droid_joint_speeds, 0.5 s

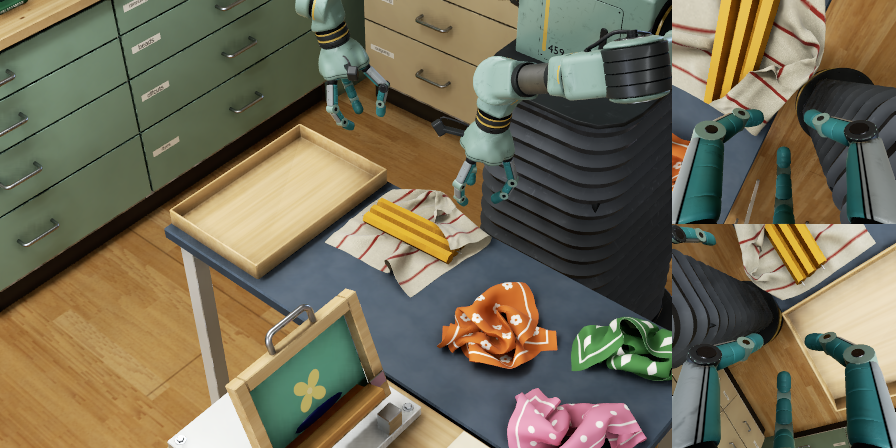R joints 101 67 -92 116 -98 99 -99, 402 -270 140, -6 34 -94, 46 -83 -33, 54, tips 0 -35 146, 30 18 147, -30 17 147. L joints 115 11 -117 121 -104 65 -37, 382 -13 74, 9 -10 -99, -57 -82 3, 53, tips 0 34 147, 30 -17 147, -29 -17 147. Torso joints 300. Base. Camera 1609 851 1324, -53 -53 -66, -68 74 -5

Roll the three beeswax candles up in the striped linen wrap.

[0.00, 0.01, 0.00, 0.00, 0.00, 0.00, -0.01, 0.62, 0.000, 0.000, 0.000, 0.000, 0.000, 0.000, 0.000, 0.000, 0.000, -0.12, 0.51, -0.06, 0.06, 0.09, -0.40, -0.66, 0.62, 0.000, 0.000, 0.000, 0.000, 0.000, 0.000, 0.000, 0.000, 0.000, -0.002, 0.000, 0.000, 0.000]
